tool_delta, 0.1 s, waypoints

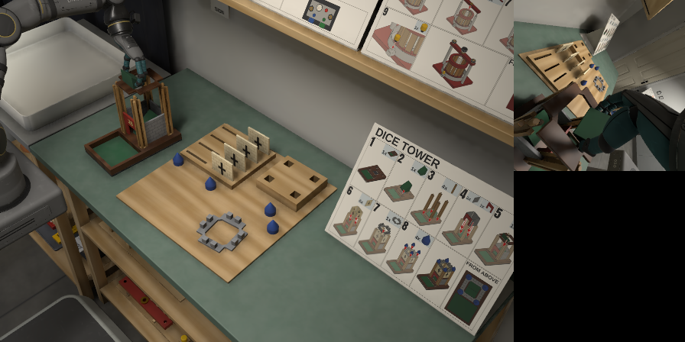R -337 894 1340, -17 97 -16, 66 -1 -75, 51, tips 13 6 105, 20 69 106, 5 69 105. Base. Camera 1119, 0 68 73, 100 0 0

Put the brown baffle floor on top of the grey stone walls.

R501499507501500500486t501520498i499491498m500489498 B500501500
